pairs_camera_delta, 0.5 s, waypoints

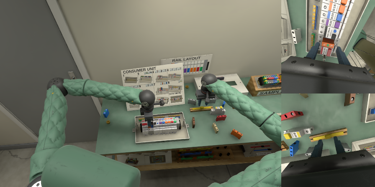R 416 68 1140, 10 68 73, -99 9 4, 37. L 52 165 1048, 9 67 74, 4 74 -68, 56. Camera 992, -10 -67 -73

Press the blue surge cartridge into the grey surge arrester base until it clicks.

R: position x=+0 y=+0 z=+0 | L: position x=-163 y=-44 z=+56 rotation rx=+0.7 ry=+7.1 rz=+7.5 grip=+5
